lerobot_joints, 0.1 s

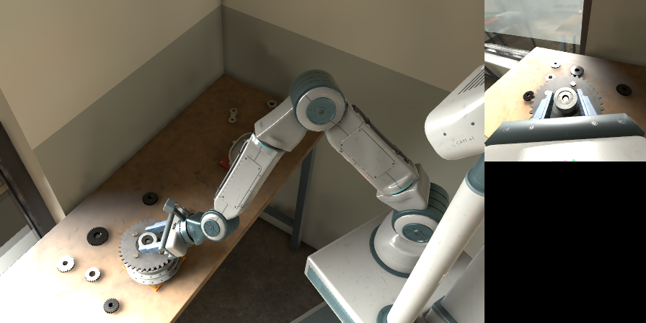R joints -39 39 28 116 33 -37 143, 401 538 121, 55 63 -55, 76 -65 1, 45. Torso joints 520. Camera -252 662 1150, 55 -34 -76, -52 -85 0
{"j1.pos": -38.6, "j2.pos": 39.5, "j3.pos": 28.0, "j4.pos": 115.9, "j5.pos": 33.4, "j6.pos": -36.6, "j7.pos": 143.0, "grip.pos": 41, "t1.pos": 519.8}

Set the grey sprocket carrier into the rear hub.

{"j1.pos": -38.4, "j2.pos": 40.1, "j3.pos": 28.3, "j4.pos": 116.1, "j5.pos": 32.5, "j6.pos": -37.6, "j7.pos": 143.5, "grip.pos": 30, "t1.pos": 520.1}
